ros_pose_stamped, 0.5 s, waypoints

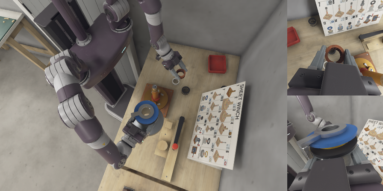R 465 -176 319, 2 100 -8, 100 -2 1, 74. L 475 142 212, 69 -8 -72, -19 -98 -7, 51. Base. Camera 619 -305 1033, -28 26 -92, 84 54 -11
right_pose: {position: {x: 0.4648, y: -0.1757, z: 0.3192}, orientation: {x: -0.523, y: -0.517, z: -0.488, w: 0.471}}
right_gripper: {position: 0.0740}
left_pose: {position: {x: 0.4753, y: 0.1417, z: 0.2121}, orientation: {x: 0.922, y: -0.102, z: 0.375, w: 0.002}}
left_gripper: {position: 0.0511}
base: {forward: 0.0000, left: 0.0000, turn_left: 0.000}

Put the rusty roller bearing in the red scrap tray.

right_pose: {position: {x: 0.4643, y: -0.1752, z: 0.3221}, orientation: {x: -0.521, y: -0.516, z: -0.489, w: 0.472}}
right_gripper: {position: 0.0648}
left_pose: {position: {x: 0.5621, y: 0.3090, z: 0.1405}, orientation: {x: 0.921, y: 0.087, z: 0.375, w: -0.055}}
left_gripper: {position: 0.0412}
base: {forward: 0.0001, left: 0.0000, turn_left: 0.000}
